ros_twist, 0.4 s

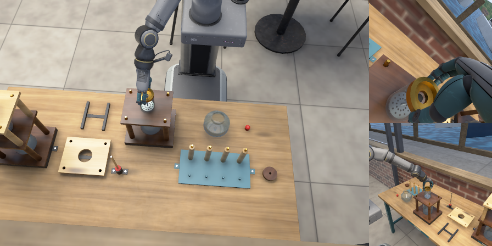R 535 -207 287, -1 0 -100, 98 -17 -1, 55, tips 12 3 105, 17 70 105, 3 70 105. Base. Camera 1095 -57 1206, -45 0 -90, -6 100 3

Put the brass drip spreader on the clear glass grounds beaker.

twist: {linear: {x: 0.001, y: -0.001, z: 0.024}, angular: {x: 0.00, y: 0.00, z: 0.00}}
gripper: {position: 0.070}
thumb: {thumb_x: 0.000, thumb_y: -0.020, thumb_z: 0.000}
index: {index_x: 0.000, index_y: 0.023, index_z: 0.000}
middle: {middle_x: 0.000, middle_y: 0.024, middle_z: 0.000}
cmd_vel: {linear: {x: 0.000, y: 0.000}, angular: {z: 0.000}}
